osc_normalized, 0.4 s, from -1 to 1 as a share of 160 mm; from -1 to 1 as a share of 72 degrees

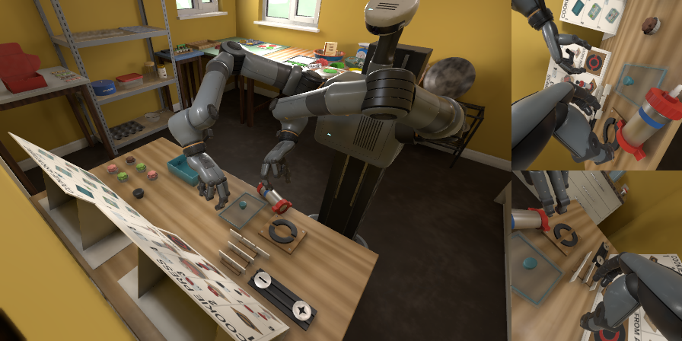R 584 -203 135, 22 0 -98, -4 100 -1, 60, tips 17 9 124, 27 85 125, 6 85 124, -13 40 67. L 376 -111 116, 22 48 -85, -97 23 -12, 66, tips 17 -6 124, 27 -88 124, 6 -88 125, -13 -40 67. Base. Camera 893 229 647, -60 -51 -62, -66 75 2

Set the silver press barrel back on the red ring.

[0.000, 0.000, 0.000, 0.000, 0.000, 0.000, -0.25, 0.000, 0.000, 0.000, 0.000, 0.000, 0.000, 0.000, 0.000, 0.000, 0.000, 0.000, 0.000, -0.065, -0.137, -0.061, 0.019, -0.006, -0.018, -0.37, 0.000, 0.000, 0.000, 0.000, 0.000, 0.000, 0.000, 0.000, 0.000, 0.000, 0.000, 0.000, 0.000, 0.000, 0.000]
